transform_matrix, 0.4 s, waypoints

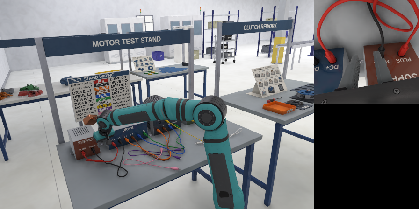R 714 386 100, 49 9 -87, -19 98 0, 26. Base. Camera -438 643 735, 82 -46 -33, -51 -86 -5
matrix: -0.851 -0.190 0.489 0.714 -0.167 0.982 0.092 0.386 -0.498 -0.004 -0.867 0.100; gripper: 0.026
base: 0.000 0.000 0.000

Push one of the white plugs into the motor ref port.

matrix: -0.753 -0.495 0.434 0.657 -0.429 0.869 0.246 0.211 -0.499 -0.001 -0.867 0.101
